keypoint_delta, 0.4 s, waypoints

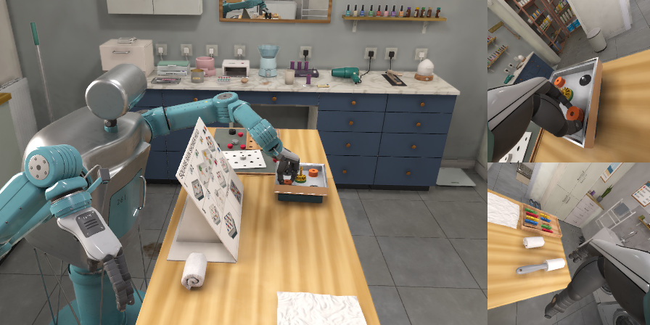R -229 516 574, 0 100 0, 71 0 -71, 96, tips 15 -12 123, 21 106 124, 4 106 125. L 156 692 1271, 0 100 0, -78 0 -63, 18, tips 15 -23 124, 15 -68 126, 7 -44 63. Base. Camera 1588, 0 44 90, 100 -1 0

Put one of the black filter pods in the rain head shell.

L498451503495500497506500505t500505500i500495500m500500506 B500500500
